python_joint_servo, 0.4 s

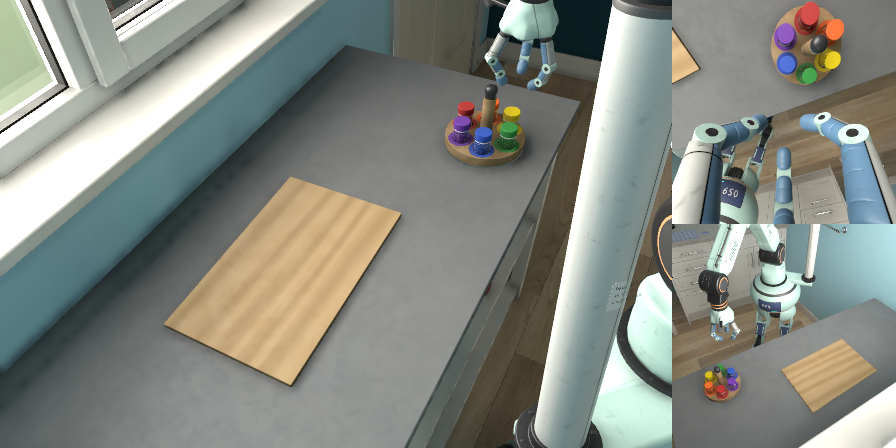R joints 8 25 94 1 53 91, 505 -68 243, 0 0 -100, -15 -99 0, 42, tips 0 -29 147, 25 14 147, -26 15 146. Torso joints 278. Base. Camera -308 482 854, 68 -16 -72, -29 -96 -6
arm.servo_j([0.131, 0.432, 1.644, 0.018, 0.928, 1.583])
arm.gripper.move(0.042)
arm.move_thumb(0.000, -0.029, 0.147)
arm.move_index(0.025, 0.014, 0.147)
arm.move_middle(-0.026, 0.015, 0.146)
torso.move(0.278)
base.move(0.000, 0.000, 0.000)

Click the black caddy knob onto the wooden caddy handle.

finish()
